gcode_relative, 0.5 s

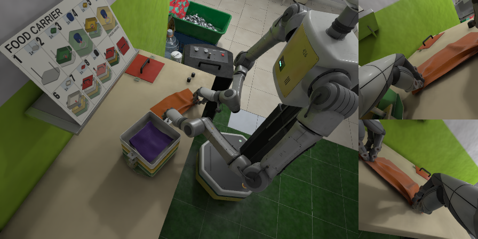R 437 -92 844, 30 -17 -94, 82 -45 34, 0, tips 17 39 135, 25 54 136, 7 54 136, -11 52 131. L 586 59 843, 25 -24 -94, -68 65 -35, 0, tips 17 -45 135, 25 -53 135, 7 -55 137, -11 -51 131. Base. Camera 618 697 1817, -8 -55 -83, -99 -7 14

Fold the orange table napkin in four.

G4 P0
